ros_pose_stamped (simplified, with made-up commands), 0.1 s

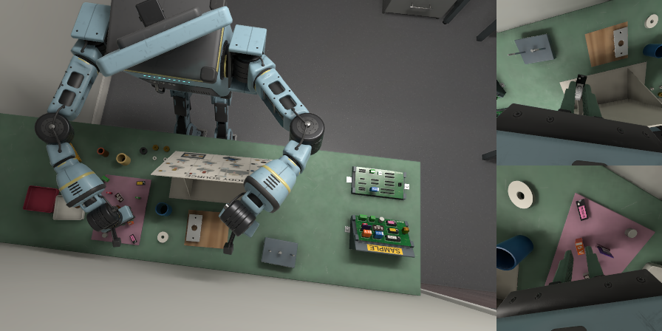R 609 -131 68, 0 -1 -100, 62 -79 0, 24. L 554 307 275, 0 -1 -100, -40 -92 1, 14. Base. Camera 602 343 1302, -22 -4 -97, -16 99 0
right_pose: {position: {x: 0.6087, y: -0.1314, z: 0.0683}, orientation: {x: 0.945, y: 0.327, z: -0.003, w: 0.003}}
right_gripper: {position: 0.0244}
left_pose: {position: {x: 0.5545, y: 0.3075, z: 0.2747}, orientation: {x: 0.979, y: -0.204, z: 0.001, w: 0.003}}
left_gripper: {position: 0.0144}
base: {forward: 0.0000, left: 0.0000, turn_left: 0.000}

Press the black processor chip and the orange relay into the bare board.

right_pose: {position: {x: 0.6098, y: -0.1322, z: 0.0643}, orientation: {x: 0.946, y: 0.325, z: -0.001, w: 0.003}}
left_pose: {position: {x: 0.5550, y: 0.3060, z: 0.2744}, orientation: {x: 0.981, y: -0.193, z: 0.002, w: 0.005}}
left_gripper: {position: 0.0004}
